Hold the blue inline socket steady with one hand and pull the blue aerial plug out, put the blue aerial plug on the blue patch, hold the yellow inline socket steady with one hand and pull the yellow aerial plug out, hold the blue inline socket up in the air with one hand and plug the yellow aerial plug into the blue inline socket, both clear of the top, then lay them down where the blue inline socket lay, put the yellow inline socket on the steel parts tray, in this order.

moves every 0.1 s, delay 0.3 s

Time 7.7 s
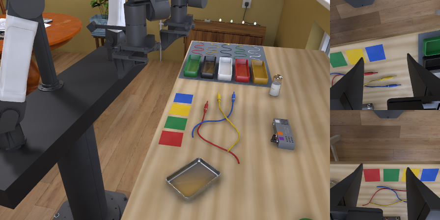C534 R468587437500600501528499596075 L499587495500600501530499595075

hold
R508498502502503495500 L508503497499495500500
R521494505505507487493 L520508493498486500492
R540490514511514476500 L537516487497473500500
R560483523518520465495 L556523482495460499494
R575475530524526456500 L569528479495449499500
R585468534530528451495 L576530477494443499494
R588463534534529450500 L578530477494441499500
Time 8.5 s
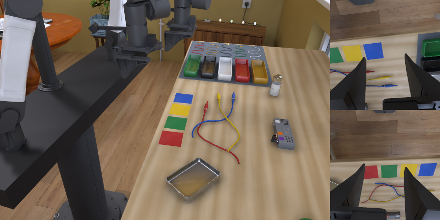C534 R472587438508600504533493594063 L503589494499600501519500598061

R587459532537528451495 L577529478494440500494
R584462530539527454500 L574529481494440502500
R581468528540526456495 L571530484495440504494
R576468526542524458500 L568531485495440506500
R571461523545522458496 L564531485496441508496
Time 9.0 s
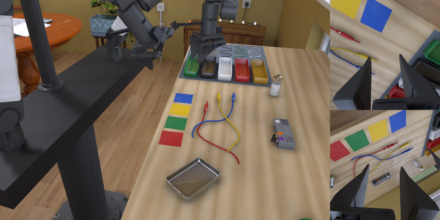C534 R494582447555580523544449574053 L530599489501600496458504591049

R566458522546519459500 L558531485496446509500
R557460522546516461496 L550532485496452509500
R549463519543513465500 L541534487496463507500
R542465517539510469500 L531536489496475504500
R535471513533508474500 L515538493497486504500
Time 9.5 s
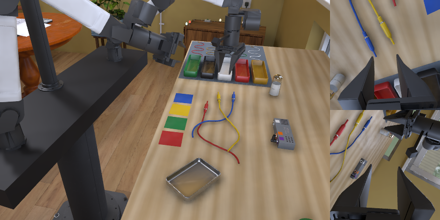C534 R515579456587539531528410534040 L557609483504600492413508548039

R530478511527506479500 L500537498498493505500
R524483510521504484500 L495529499499497504500
R518490508515503489497 L495522500
R511495506
R507497504506501496500
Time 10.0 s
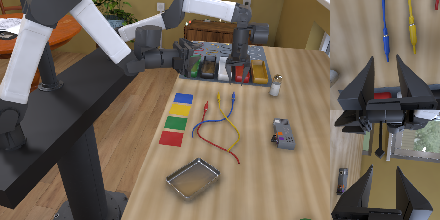C534 R529578461596505528505400499040 L566621480503599490403505525039

L505496498498499498500
hold
hold
hold
hold
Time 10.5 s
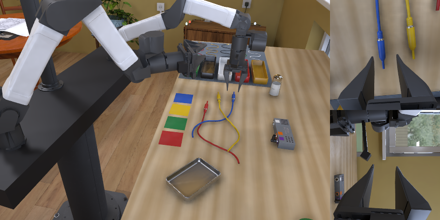C534 R532578463596497527499400491037 L564626481501600491403503525039

L502498498
L501506496499500500500
L500515494500501501500
L502521492500502500500
L504524492500502499496
L503526493
L502524493500503499494
L501522495
L498523496500502501493
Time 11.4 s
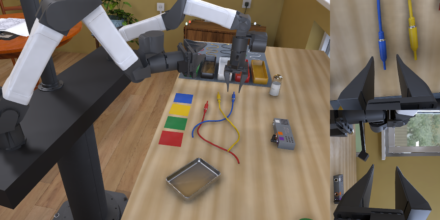C534 R533577463596497527499400491037 L565628480501600491403503526037

L496526498
L494526499501502503497
L494526499
L495527499
L495526498501501503500
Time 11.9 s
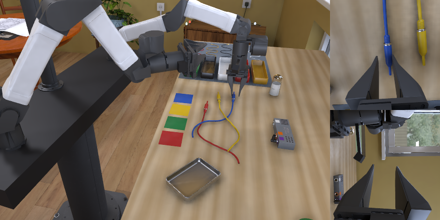C534 R533577463596497527499400491037 L567631478504599490404507527024

R502498503
hold
L495520499501501503479
hold
hold
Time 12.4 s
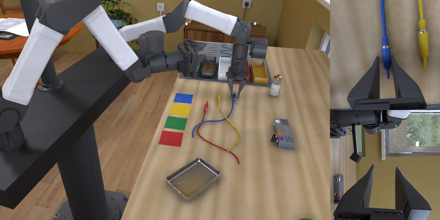C534 R533577463596497527499400491037 L566633478503599490404506527021

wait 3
L498491499500501501500
L501466501500501498500
L507453513499501491500
L512445528499501484500
L508436542500500480500
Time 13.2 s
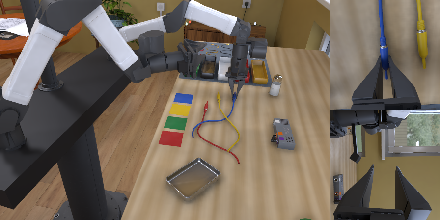C534 R533577463596497527499400491037 L566633478503599490404505528012

R503499504502501499500 L508428552500499477500
R509506511500501501500 L503423550501497479500
R516513520499501503500 L494422541502497484500
R527520533497501505500 L492420526503498487500
R535528542494501507500 L494419516502499488500
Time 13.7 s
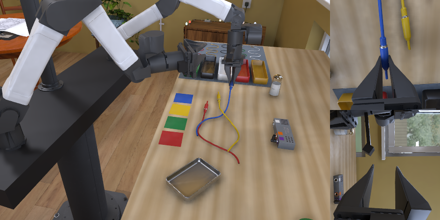C534 R533577463596496527499400491037 L564619487510599490404512527012

R538530546 L494426511502498490500
R536530546 L496433509501497491500
R532528540494501506500 L499440508501497491500
R528526535 L498448507500497492500
R524523528495501505500 L499457507500497493500
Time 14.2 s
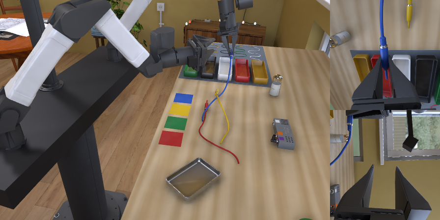C534 R542576473596495527498401490037 L562593498526596492407527523012

R520521523496502504500 L499465507500497494500
R515518517497502503500 L500473506
R510516513497502502500
R506517509497501502500
hold
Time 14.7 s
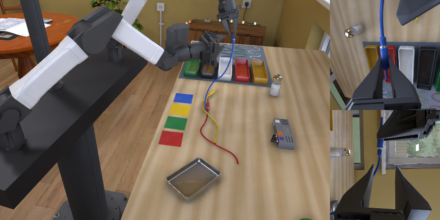C534 R552577486596496527498400491037 L562579499534594492409534522012

hold
hold
hold
R502515503498501503495
R506517504497502504500
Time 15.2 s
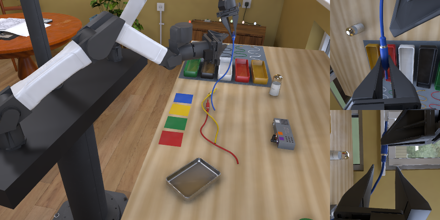C534 R555577489596495526498400491037 L562578500534594493409535522012

R511520506495503505495
R515520507495504505500
R516520507495504505497
R515521505496502505500
R514521503496501504500
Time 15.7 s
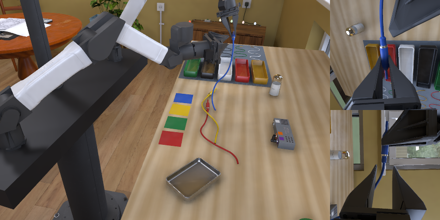C534 R556577489597496526498400491028 L562578500534594493409535522012

R512520501497500503500
R509519500
hold
R504518500
hold
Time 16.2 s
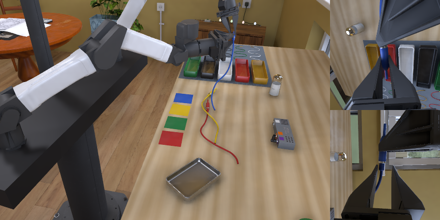C534 R561576491597496523498400492025 L562578500534594493409535522012

hold
R503512499498500502475 L501488503500499497500
R502510499499500501500 L501491502500499498500
R502508499 L501492502
R506507491499503501500 L503493508502498498500
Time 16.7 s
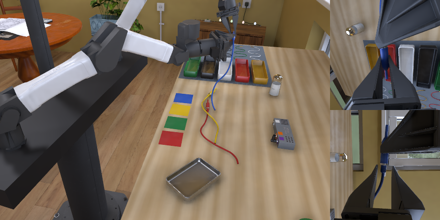C534 R562577491597497523498400492025 L562578500534594493409535522012

R526512448499517502500 L512494539511491495500
R547518399498534504500 L522495576522482493500
R559524356497548505500 L526491609531474491500
R567530322496558507500 L529487637539468489500
R568533310495562508500 L528487644541466489500
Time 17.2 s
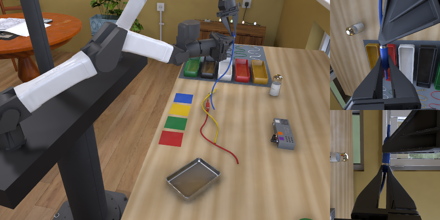C534 R562577491597497523499400493008 L562578500534594493409535521012

R566536307495563509500 L525489644541466490500
R564536310495563509500 L522491638540467491500
hold
hold
R493514507498505503500 L503496492504501498500
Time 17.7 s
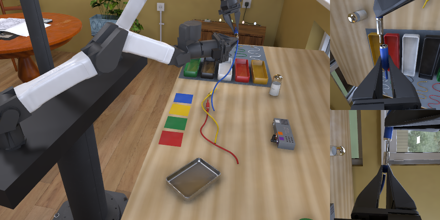C534 R569579477600498506498400493008 L568576515540591511409538516012

R483510561499489502500 L499501452490511501500
R479506585499479501500 L494506415478520504500
R480504581500477501500 L487508393470525507500
R485503565500479500500 L481508390468525509500
R491503539 L481506416475519508500
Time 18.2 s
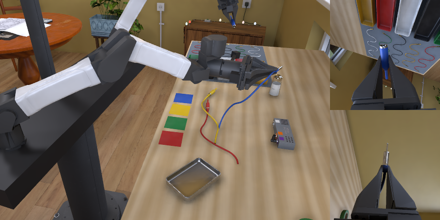C534 R581582437594501465499400495008 L569575536538585536408538507012

R496503520500491500500 L486505451483511507500
hold
hold
hold
R493492497501495505500
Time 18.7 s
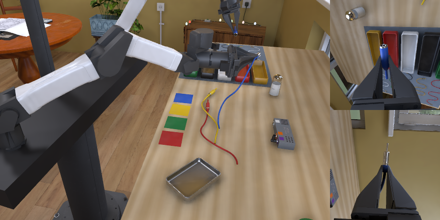C534 R575582460599501486500400495008 L565576505538593501409537521012

R481482494503491511500 L500509498
R461479491504483525500 L501521494499500504500
R441467489506477535500 L503535488500500506500
R423460486508472541500 L504550479498501508500
R408468485508469546500 L507561472497501510500
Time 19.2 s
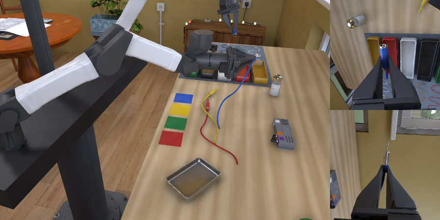C534 R574585461599506490506400496008 L564576503536593498409536521012

R399493484507466549500 L507568466495502511500
R393522484506465554500 L508569463494502512500
R390541485509466557500 L506571463494502512500
R391547488512468558500 L504573463494502513500
R406552499514475554500 L502569465494501513500
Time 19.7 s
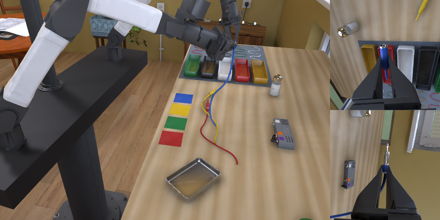C534 R552569454589541518542409498008 L565589497529596497407529522012

R427555513513483548500 L500562467495501513500
R455563527506491537500 L499553471496501511500
R478580535498498529500 L499546475496500510500
R488590540492500525500 L499540479
R488588542490501522500 L500536483
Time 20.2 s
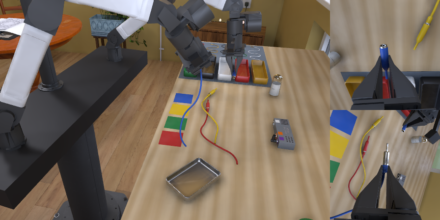C534 R523582449544577546584446510008 L565615486512599492404514524012

R489577539489500519500 L499533488498499505500
R491565534490501516500 L496529492
R494554527491501513500 L496524494498500503500
R494546520491501511500 L496519495
R496536514493501508500 L496519495499500502500
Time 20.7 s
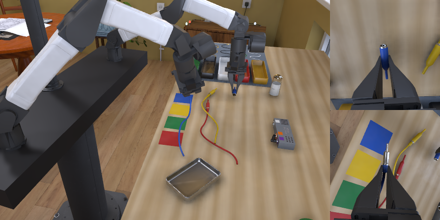C534 R517611464517588544595474516008 L566629480505599490403507525012

R498528510 L496519496499500503516
R498519505
hold
R498510500
hold
